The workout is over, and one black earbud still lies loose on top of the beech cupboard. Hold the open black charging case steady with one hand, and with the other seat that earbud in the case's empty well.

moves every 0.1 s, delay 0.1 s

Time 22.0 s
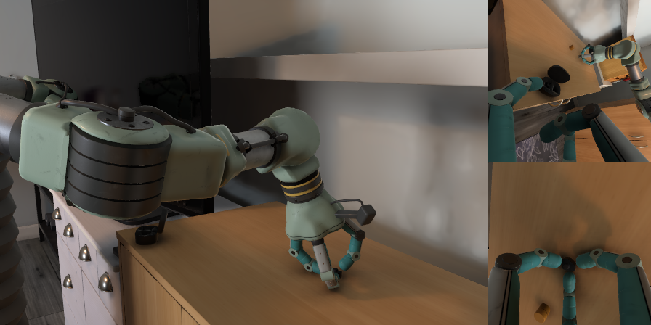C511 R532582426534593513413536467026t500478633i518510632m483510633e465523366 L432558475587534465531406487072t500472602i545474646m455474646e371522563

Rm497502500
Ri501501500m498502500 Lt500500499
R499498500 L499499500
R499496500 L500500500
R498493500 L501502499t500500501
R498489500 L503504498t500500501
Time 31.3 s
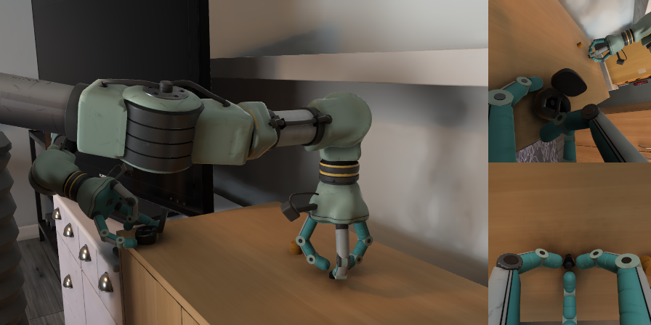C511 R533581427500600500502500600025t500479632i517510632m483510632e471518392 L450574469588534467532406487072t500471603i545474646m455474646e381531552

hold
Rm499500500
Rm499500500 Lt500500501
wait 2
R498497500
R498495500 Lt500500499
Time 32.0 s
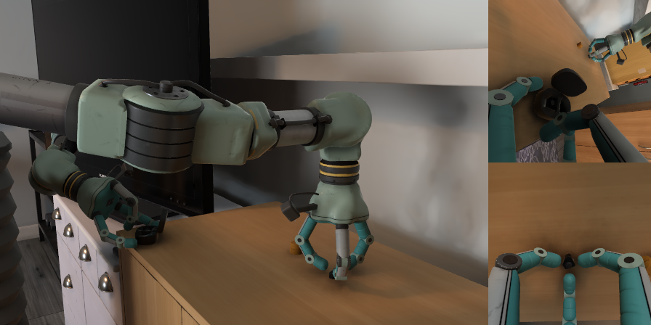C511 R533581427500600500502500600028t500478632i519511633m481511633e471518392 L450574469588534467532406487072t500471603i545474646m455474646e381531552

R498492500
R497489500
R497489500
hold
Lt500500501
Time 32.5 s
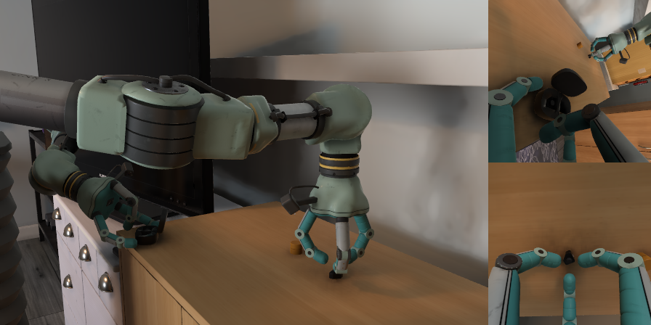C511 R533578427500600500502500600028t500478632i519511633m481511633e471516391 L450574469588534467532406487072t500471602i545474646m455474646e381531552

hold
R498498501 Lt500501499
hold
Lt500501500
R498499500t500508500i496498500m507496500 Lt500500501
R498502500t500510500m509495500
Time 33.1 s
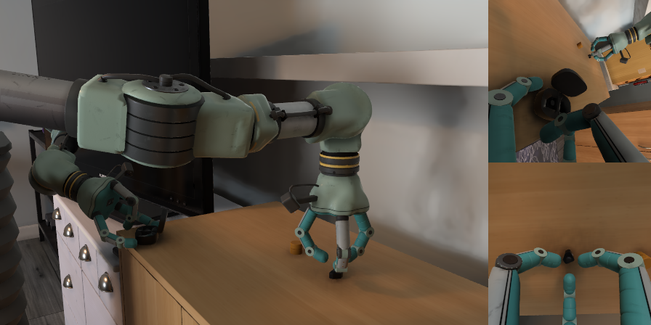C511 R533578427500600500502500600025t500480633i518510633m482510633e471516391 L450574469588534467532406487072t500472602i545474646m455474646e381531552

R499504501500501500500t500504500i496498500m504498500
R499505501t500503500i496497500m504498500
R499503501t500502500i496497500 Lt500500499
R498502500t500499500i499500500m501500500
Rt500502499i497498498m504498498
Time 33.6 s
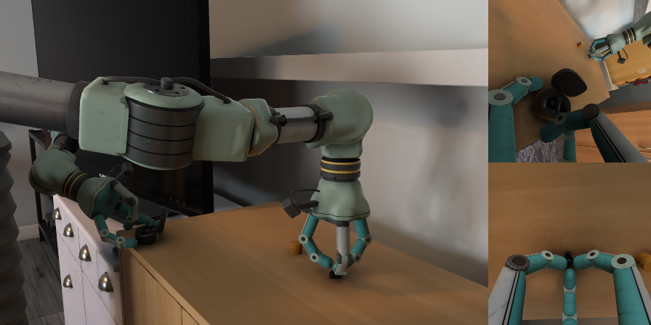C511 R533580428500600500503500600011t500487633i512507633m489506633e471517393 L450574469588534467532406487072t500472601i545474646m455474646e381531552

R497500500t500500499i499500499m501499499 Lt500500501
Rt500503499i497498498m503498498
R498500500
R498501500i498499499
R498502500t500500501i500500501m498501501 Lt500500499
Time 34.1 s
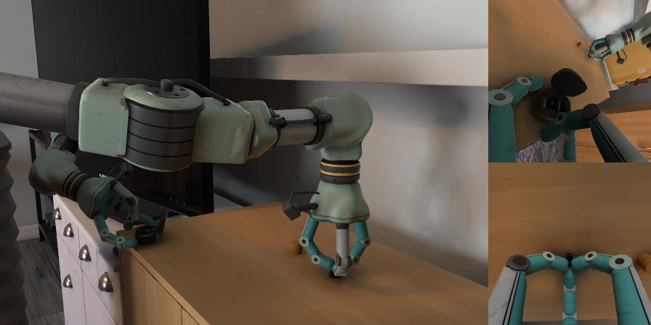C511 R533581427500600500503500600005t500489631i510505631m492505631e471518393 L450574468588534467532406487072t500472603i545474646m455474646e381531552

R497502500i500500502m498501502
R497498500t500499502
Ri501500502m498501502 Lt500500501
hold
Rt500499501
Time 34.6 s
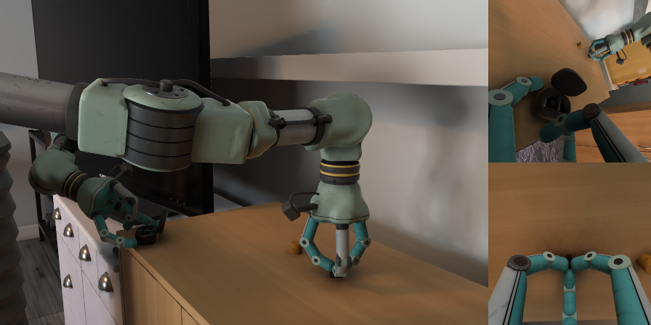C511 R533581428500600500503500600006t500489632i510505632m490505632e471518393 L450574469588534467532406487072t500472602i545474646m455474646e381531552

Ri501501501
Rt500498501 Lt500500499
Rt500501501i498499501m501500501
Rt500505500i496498500m504498500
Lt500500501
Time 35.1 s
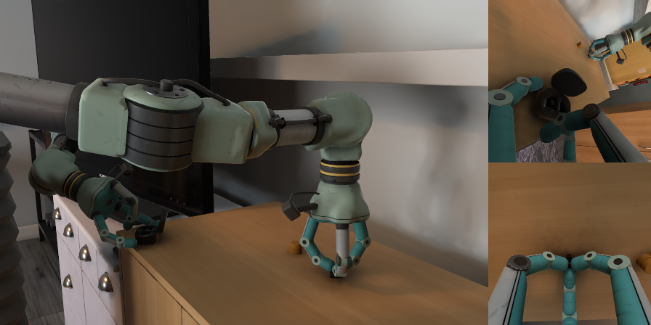C511 R533581428500600500503500600004t500490633i508505633m491505633e471518393 L449574469588534467532406487072t500472602i545474646m455474646e381531552

Rt500499500i500500499m502499500 Lt500500501
Rt500501498i497498497m503498497
Rt500502498i496497497
Lt500500499
Ri497498498
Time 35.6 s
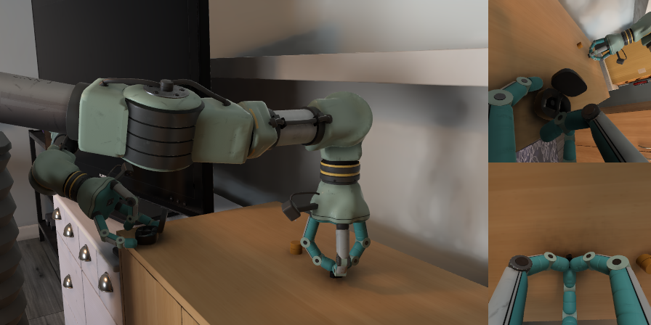C511 R533581428500600500503500600003t500491632i508505632m492505632e471518393 L450574469588534467532406487072t500472602i545474646m455474646e381531552

hold
Lt500500501
Lt500500501
R498498500
R498496500
R498491500 Lt500500499
R497485500
R497480500
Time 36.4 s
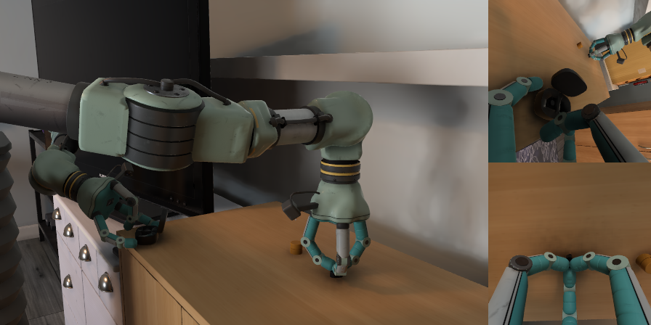C511 R533580428500600500503500600003t500491632i508505632m492505632e471517392 L450574469588534467532406487072t500472602i545474646m455474646e381531552

R497477500
R498478500 Lt500500501
R498481500
R498488500
R498493500 Lt500500499
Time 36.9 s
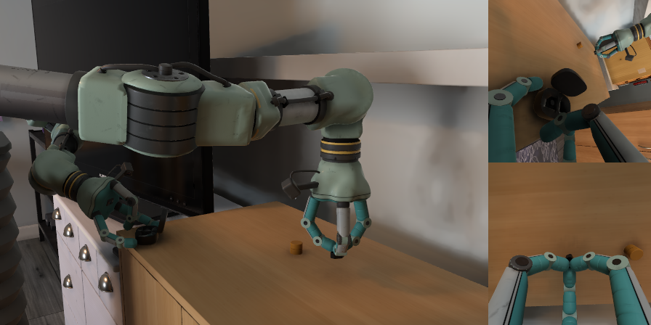C511 R533572427500600500503500600003t500491632i508505632m492505632e472512391 L450574469588534467532406487072t500472603i545474646m455474646e381531552

hold
hold
Lt500500501
hold
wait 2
R497498501 Lt500500499
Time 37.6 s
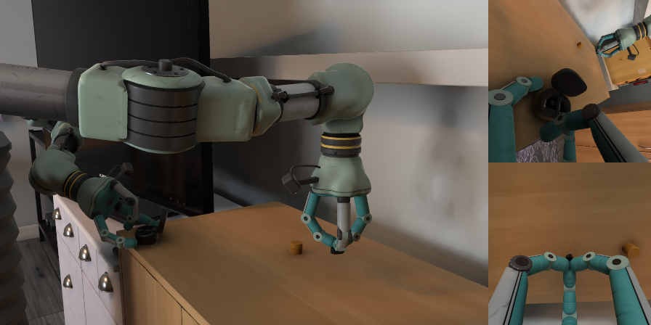C511 R533571427500600500503500600003t500491632i508505632m492505632e472512391 L450574469588534467532406487072t500472603i545474646m455474646e381531552

hold
hold
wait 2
Lt500500501
Li495503500m505503500
Lt500500499
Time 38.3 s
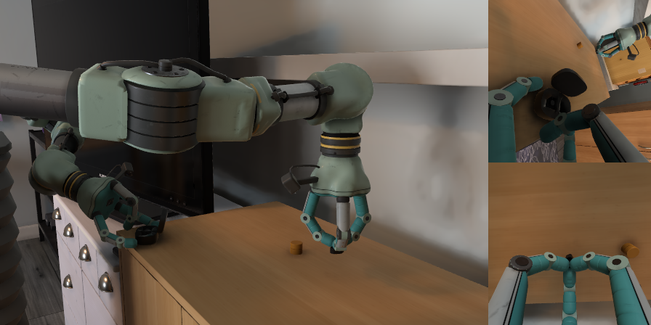C511 R533571428500600500503500600003t500491632i508505632m492505632e472512391 L450574469588534467532406487072t500472602i545474646m455474646e381531552

Lt500500499i495503500m505503500
Li495503500m505503500
Lt500500501i495503500m505503500
Li495502500m505502500
hold
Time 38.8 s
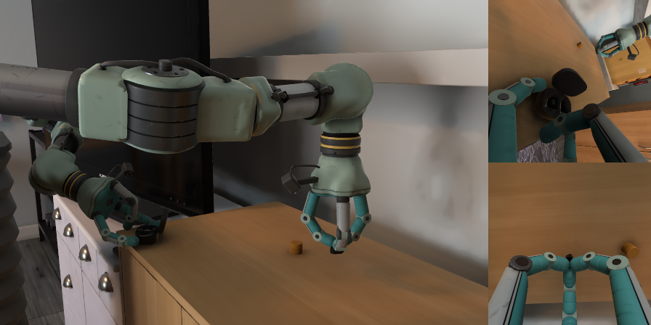C511 R533571428500600500503500600003t500491632i508505632m492505632e472512391 L450574469588534467532406487065t500472602i541478647m459478647e381531552

Li496500500m504500500
hold
Lt500500499
hold
hold
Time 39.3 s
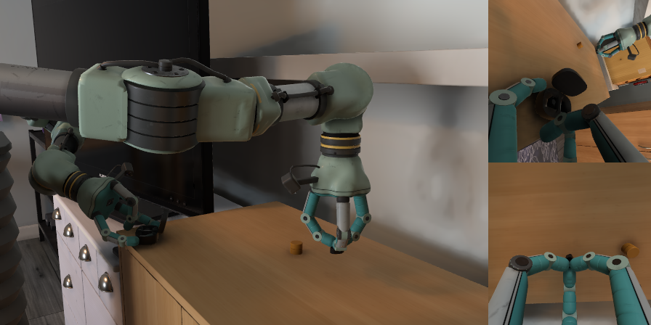C511 R533571428500600500503500600003t500491632i508505632m492505632e472512391 L450574469588534467532406487065t500472601i541477647m459477647e381531552

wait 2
R491498503502499495500
R483497506505497490500 L499499500
R473496508507495485500 L498500500
R468495510508494484500
R464495512507493483500 L498500500
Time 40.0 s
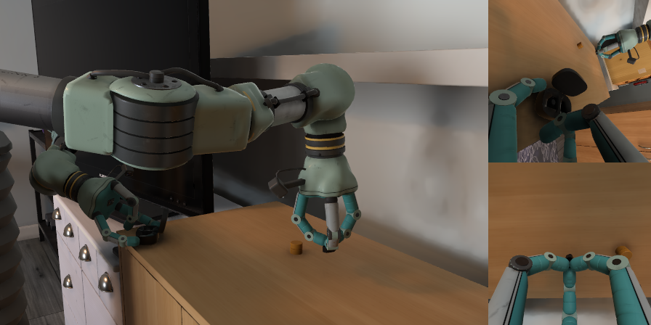C511 R528571430512599505499495600003t500491632i508505632m492505632e469517375 L450574468588534467532406487065t500472601i541477647m459477647e381531552

R458495514507492481500
R451495516507490479500
R443495517506489479500i497497498m502499499
R439495517505488481500
R440496516502489486500
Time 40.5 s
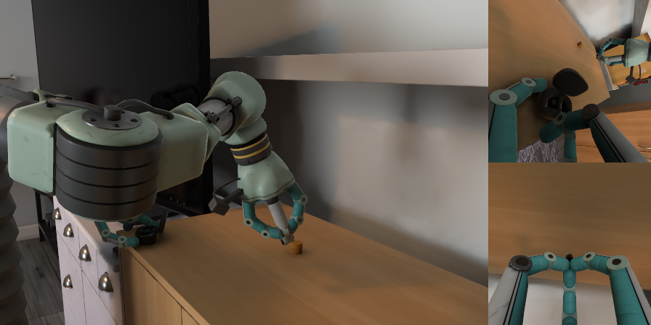C511 R509569436540590518483488598003t500491633i508505633m492505633e462524358 L450574469588534467532406487065t500472602i540478647m459478647e381531552

R447497513500491491500e499497496
R453497512498492495500e508477504
R452497511496492498500e513467510
R446496512493491501500e516469520
R440496513491490507500e515481530
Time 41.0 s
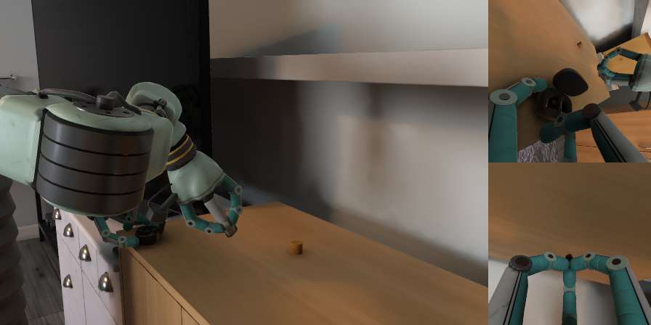C511 R486568442547585524468492594003t500490633i508504633m492505633e464516360 L450574469588534467532406487065t500472602i540478647m459478647e381531552

R439496515488489512500e516487539
R440496516486489517500
R441497518484488521500
R446500523484488524500
R454504531485487524500
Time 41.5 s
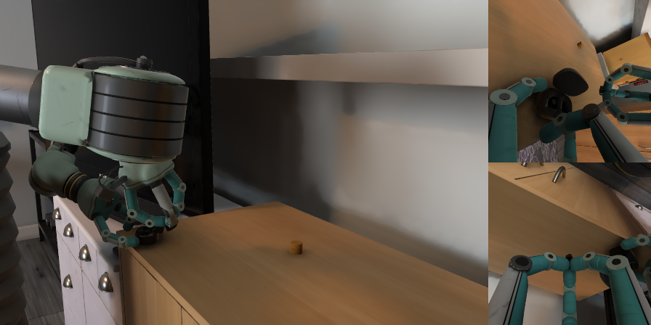C511 R459567449525596512453501588003t500490633i508504633m492505633e471512379 L450574469588534467532406487065t500472601i540478647m459478647e381531552

R469508536489489519500
R484510537493491513500
R496510531497494507500
R501509523499496503500
R502505514500498501500
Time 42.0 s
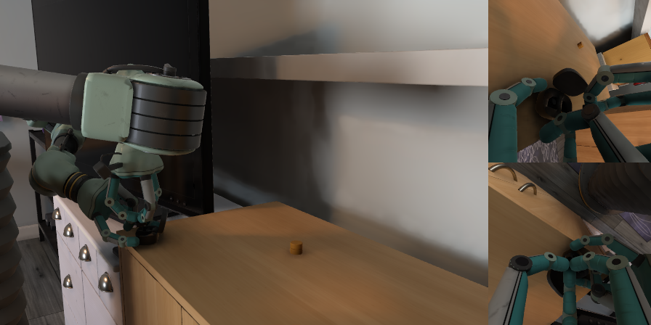C511 R449571463501600500440500580003t500490633i508504633m492505633e472515398 L450574469588534467532406488065t500472601i540478647m459478647e381531552

hold
hold
R500499500
hold
hold
hold
